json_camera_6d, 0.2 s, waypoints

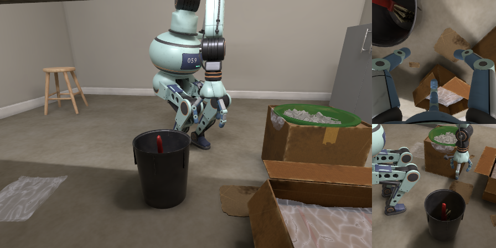R 100 -16 777, 3 94 34, 100 -2 -3, 94, tips 0 -60 146, 45 27 147, -46 26 147. Camera 618, -1 -94 -34
{"arm": {"position": [0.100, -0.016, 0.777], "rotation": [0.025, -0.338, 0.941, 0.999, -0.018, -0.033], "gripper": 0.094, "thumb": [0.000, -0.060, 0.146], "index": [0.045, 0.027, 0.147], "middle": [-0.046, 0.026, 0.147]}}

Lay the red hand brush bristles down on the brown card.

{"arm": {"position": [0.053, -0.022, 0.780], "rotation": [0.473, -0.324, 0.820, 0.880, 0.122, -0.459], "gripper": 0.069, "thumb": [0.000, -0.046, 0.147], "index": [0.035, 0.021, 0.147], "middle": [-0.036, 0.020, 0.147]}}
